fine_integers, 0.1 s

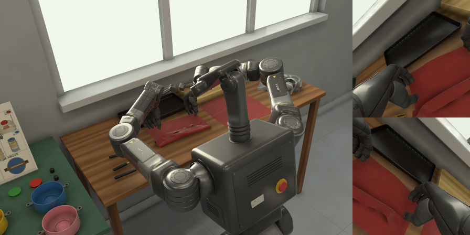R 620 -214 48, -25 4 -97, 97 0 -25, 33, tips 15 23 124, 21 71 125, 4 71 125, -13 72 122, -28 74 109. L 639 -17 49, -26 -3 -97, -97 0 26, 32, tips 15 -24 124, 21 -70 126, 4 -70 125, -13 -71 122, -28 -73 110. Base. Camera -510 584 937, 71 -44 -55, -56 -83 -6
62036,-21402,4798,-20769,-20632,2282,3308,1514,2300,12417,2102,7106,12512,409,7109,12525,-1269,7163,12159,-2803,7361,10937,63884,-1680,4870,20762,-20571,-2384,3185,1489,-2356,12450,2129,-7042,12563,388,-7041,12539,-1257,-7085,12172,-2767,-7289,10951,0,0,0

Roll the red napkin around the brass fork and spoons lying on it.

63302,-21608,5012,-21605,-21464,1068,4006,1514,1900,12417,2102,7506,12512,409,7509,12525,-1269,7563,12159,-2703,7760,10937,65373,-1882,5102,21503,-21496,-1164,3817,1489,-2056,12450,2128,-7319,12562,389,-7418,12538,-1256,-7467,12171,-2761,-7671,10950,21,12,-1
